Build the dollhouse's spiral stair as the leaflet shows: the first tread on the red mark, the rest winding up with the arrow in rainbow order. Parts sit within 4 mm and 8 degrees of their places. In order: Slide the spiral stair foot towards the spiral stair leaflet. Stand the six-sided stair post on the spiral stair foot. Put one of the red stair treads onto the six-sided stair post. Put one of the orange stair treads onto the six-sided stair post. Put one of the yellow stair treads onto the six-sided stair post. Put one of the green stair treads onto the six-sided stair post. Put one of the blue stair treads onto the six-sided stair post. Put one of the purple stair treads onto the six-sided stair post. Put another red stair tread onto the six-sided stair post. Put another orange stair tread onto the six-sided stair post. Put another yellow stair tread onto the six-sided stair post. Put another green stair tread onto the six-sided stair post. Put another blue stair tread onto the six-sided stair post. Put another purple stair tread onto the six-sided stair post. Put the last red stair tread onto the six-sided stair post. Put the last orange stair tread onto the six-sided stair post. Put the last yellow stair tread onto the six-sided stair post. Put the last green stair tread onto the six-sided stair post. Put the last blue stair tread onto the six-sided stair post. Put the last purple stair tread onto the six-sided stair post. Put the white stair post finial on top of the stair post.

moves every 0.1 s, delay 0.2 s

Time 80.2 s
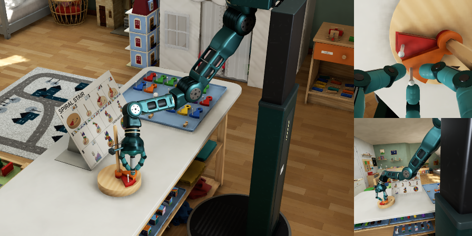C531 R457803657497600502493498600021t500481652i516509652m483510652e514739707

R506483498
R511475499499499501500
R517474510498495503500
R522480526498490505500
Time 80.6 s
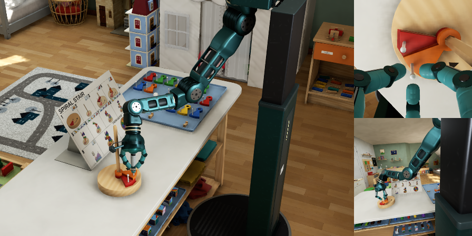C531 R458799657497600502493498600021t500481652i516509652m483510652e515740707

R522490545497485509500
R520499559497482512500
R519503566499480514500
R519505567502479515500
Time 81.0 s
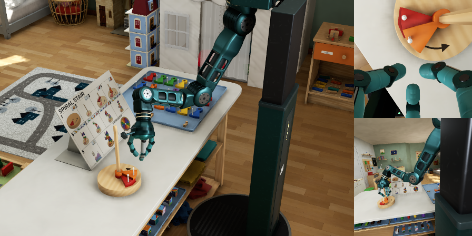C531 R465790664490599498483501599021t500481652i516509652m483510652e526750716

R519505567505480517500
R519505566508481518500
R519505565512482517500
R519505565515483517500
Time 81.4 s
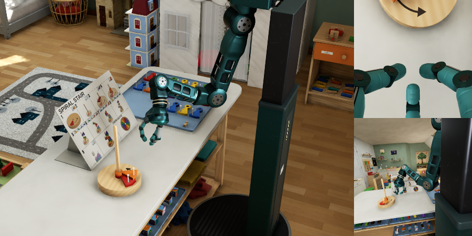C531 R473791696467594491452492587021t500481652i516509652m483510652e544759731

R519505565519485515500
R519505565523486513500
R518505564527487509500
R518505564529488504500
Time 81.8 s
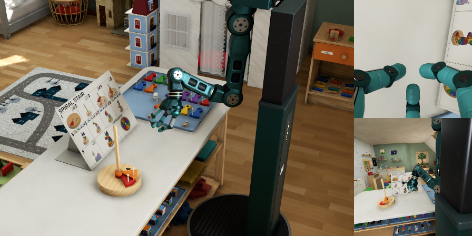C531 R481793724445584498438461568021t500481652i516509652m483510652e563761736

R518505565530489498500
R517505565530489493500
R517504565529489488500
R516504566526489483500
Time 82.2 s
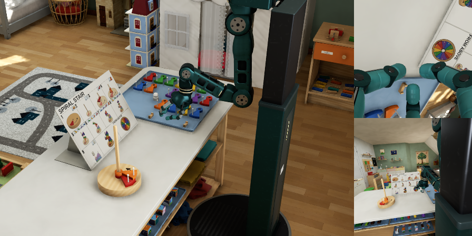C531 R489794753438576518432436534022t500481652i516509652m483510652e573760734

R516504566521489479500
R515504566517488477500
R515503566512486476500
R516503567508485475500
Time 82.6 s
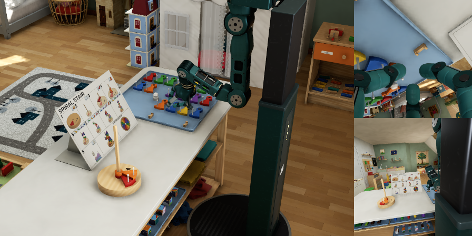C531 R496796781450578537415447497022t500481652i516509652m483510652e567761734

R517504567505484476500
R517504568502483477500
R517503568499482479500
R518503568497481481500
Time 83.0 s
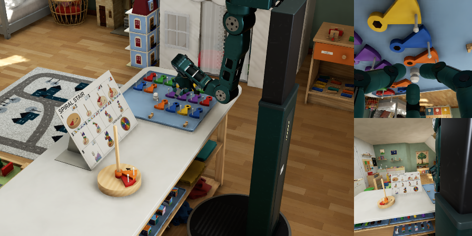C531 R503798810470588538406480471022t500481652i516509652m483510652e554760744

R518503568495480484500
R518503568493480486500
R517505565493481488500
R516508558494482491500
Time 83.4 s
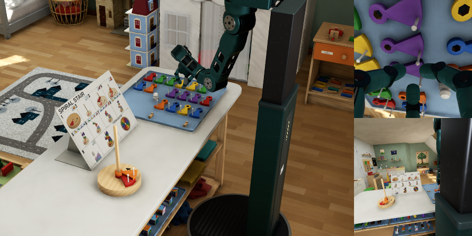C531 R510799835485595529414502449022t500481652i516509652m483510652e544755762

R512513542495487494500
R507517526497492496500
R503516512
R501511503501499500500
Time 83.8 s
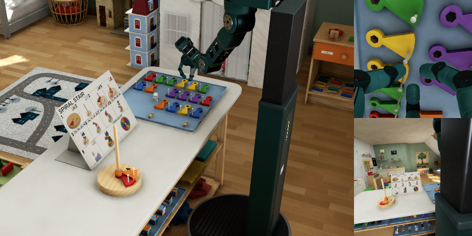C531 R517803861494599515431507428022t500481652i516509652m483510652e539743783

R500505500
hold
hold
R499510500t500505500i496497500m504498500
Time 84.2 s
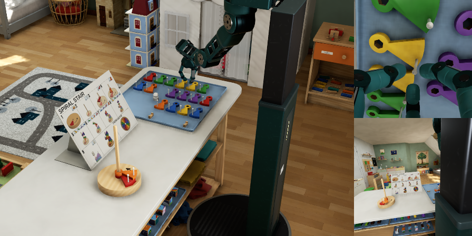C531 R518809866496599513435507424022t500481652i516509652m483510652e538740787

R499518500
R500514500t500505500i495497500
R500505500t500505500i495497500m504498500
Rt500505500i495497500m504498500
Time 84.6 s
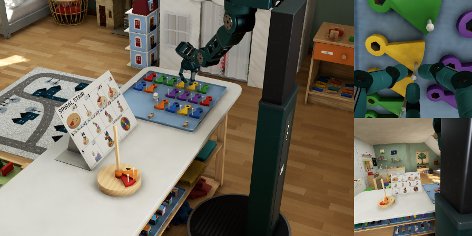C531 R518813866495599513435507424016t500484653i514508653m485508652e538738788

R500498500t500505500i495497500m504498500
R500495500t500505500i495497500m504498500
R500490500t500505500i495497499m504498500
R500480500498500499500t500501500i498499499m501499500
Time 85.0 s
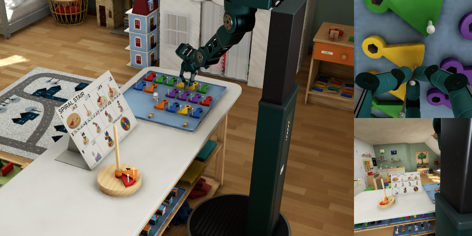C531 R518814866495599513435507424005t500490653i508505653m489506652e537738788

R500470501496500498500t500505497i492495495m507496496
R500463501494500498500t500510493i486492490m513492491
R500461501492500498500t500513492i483490488m516490489
R499468501492500498500i484491489
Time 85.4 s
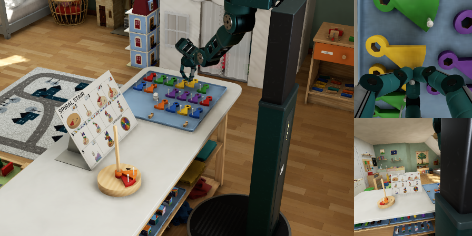C531 R518805866497599511435506424001t500492653i506504653m491505653e538738788

R499479500494500498500
R500490499t500511494i485492490
hold
hold
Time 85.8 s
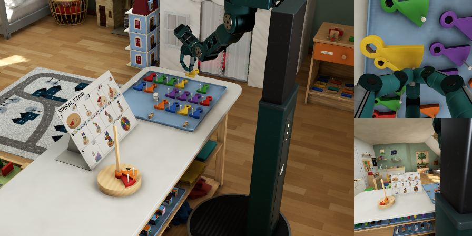C531 R518793866499600501435501424000t500494652i505503652m491505652e536733793

hold
R496498492498499499500
R490496482497498497500
R480493468495495496500
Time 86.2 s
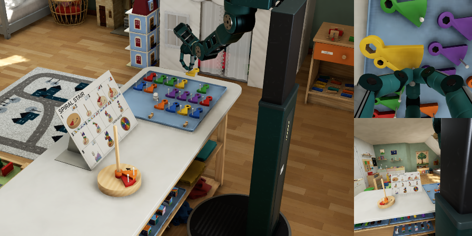C531 R518791865500600500435500424000t500494652i505503652m491505652e536733793

R472489456494493496500
R466487449494491497500
R463487447494489498500
R464487445495488499500
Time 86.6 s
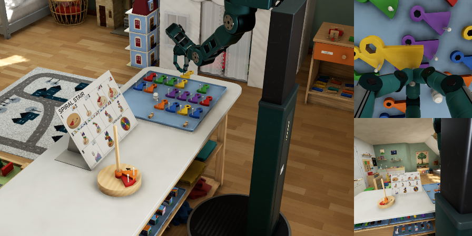C531 R509787850506600493442498419000t500494652i505503652m491505652e532737786

R467488443495487500500i485493490m516490489
R471488441494486500500
R474488440494486500500
R477488439495484501500
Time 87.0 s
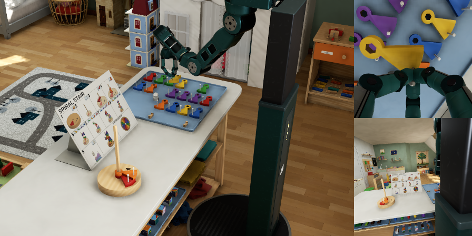C531 R495782828509599488455493411000t500494652i505503652m491505652e526743774

R478488438496481501500
R477487439497477502500
R474486440498474503500i485493491m516490489
R473486439499471503500i485493491m516490489
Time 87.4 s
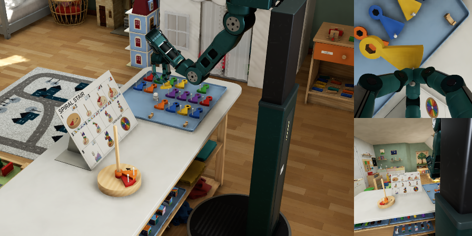C531 R484776798512598485483487402000t500494652i505503652m491505652e524747761

R474487440499469502500i485493491m516490489
R474486441498468501500i485493490m516490489
R473485441498468501500i485493490m516490489
R473484441498469500500i485493491m516490489
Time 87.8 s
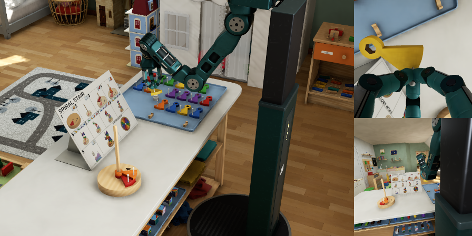C531 R474771775514598489522487403000t500494652i505503652m491505652e522749749

R474483440497470500500i485493491m516490489
R477482439497471500500t499511494i485493491m516490489
R480481439497473501500t499511494i485493491m516490489
R483480439497474501500t499511494i485493490m516490489
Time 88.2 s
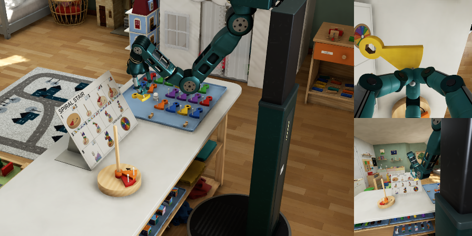C531 R461763746518598495567484428000t500494652i505503652m491505652e515746738

R487478439497474502500t499511494i485493490m516490489
R491477439497475502500t499511494i485493491m516490489
R494477438497476503500t499511494i485494491m516490489
R495477438496476504500t499511494i485494491m516490489
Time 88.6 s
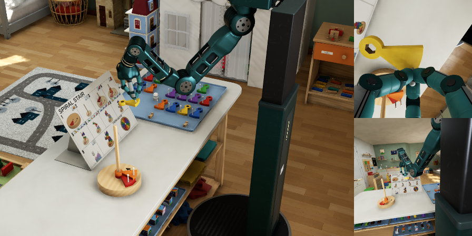C531 R455755722518598499588483456000t500493652i505503652m491505652e508740725

R496477440496477506500t499511494i485494491m516490489
R496478445496480508500t499511494i485494491m516490489
R495481451496483509500t499511494i485494491m516490489
R496488466497488506500t499511494i485494491m516490489
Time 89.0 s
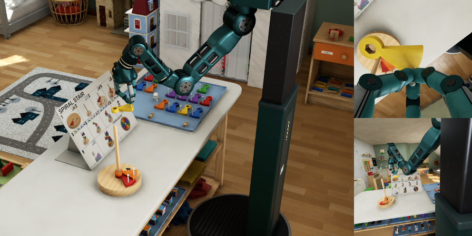C531 R453744692511599501599489496000t500493652i505503652m491505652e505733711

R498495482498493504500t499511494i485494491m516490489
R499498493t499511494i485494491m516489489
Rt499511494i485494490m516489488
R500500500t499511494i485494490m516489488
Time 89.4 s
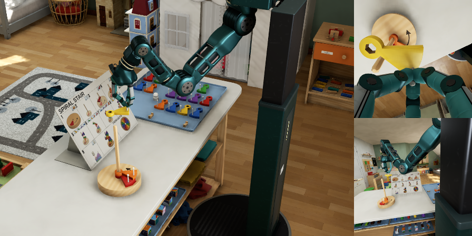C531 R451740679502600498599498512000t500493652i505503652m491505652e506730704

Rt499511494i485494491m516489489
R501500499t499511494i485494491m516489489
R504500492t499511494i485494491m516489489
R508500483501500499500t499511494i485494491m516489489
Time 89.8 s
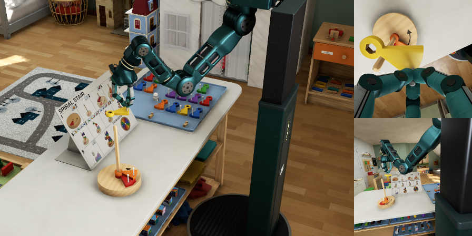C531 R451740679502600498599498512000t500493652i505503652m491505652e506730704

R511500477t499511494i485494491m516489489
R512500475t499511494i485494491m516489489
R510501480t499511494i485494491m516489489
R506501487t499511494i485494491m516489489
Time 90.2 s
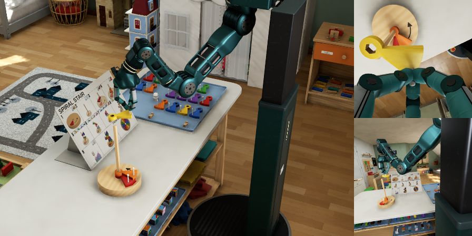C531 R455740671503600499599497512000t500493652i505503652m491505652e508730700

R503503494t499511494i485494491m516489489
R501506499t499510494i485494491m516489488
R500508500t499510494i485495491m516489488
R500508500t499511494i485495491m516489488
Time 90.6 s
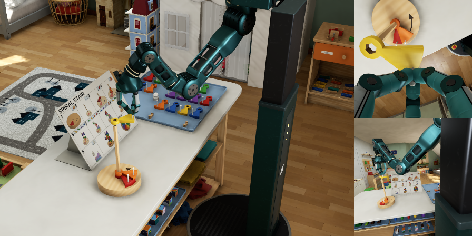C531 R457741666503600499599497512000t500493652i505503652m491505652e510729696

R500508500t499511494i486495491m516489489
R500509500t499511494i486495491m516489489
R500510501t499510494i486495491m516489489
R500511501t499510494i486495491m516489488
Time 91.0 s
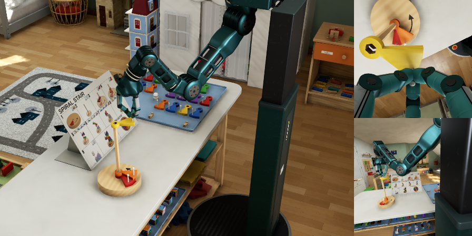C531 R457744666503600499599497512000t500493652i505503652m491505651e511731697

R500507500t499510494i486495491m516489488
Rt499510495i486495492m516489489
Rt499511494i486495492m516489489
Rt499511494i486495492m516489489
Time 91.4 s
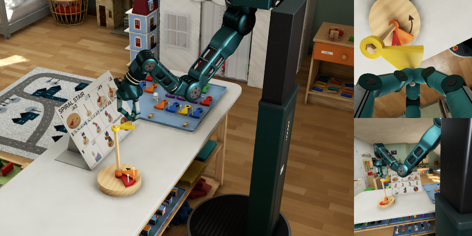C531 R457748666503600499599497512000t500493651i505503652m492505651e512733699

Rt499511494i486495492m516489489
R500503500t499511494i486495492m516489489
R500508500t499511494i486495492m516489489
R500515500t499510494i486495492m516489489
R500521500t499510494i486495492m516489489
